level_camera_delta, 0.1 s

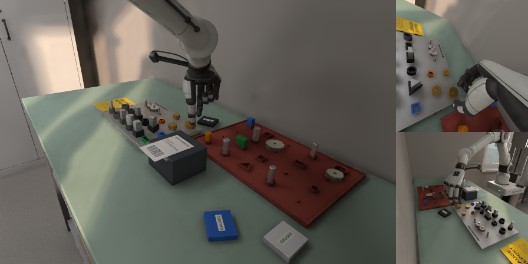R -2 326 749, 0 100 -1, 15 1 99, 45, tips 21 33 177, 34 100 178, 9 99 178, -14 57 94, -30 55 85. Base. Camera 394, 2 46 89, 100 -3 0

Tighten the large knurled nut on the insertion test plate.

R497501501501484501499t500500500i500500500m500500500r500500499l500500500 B500500500
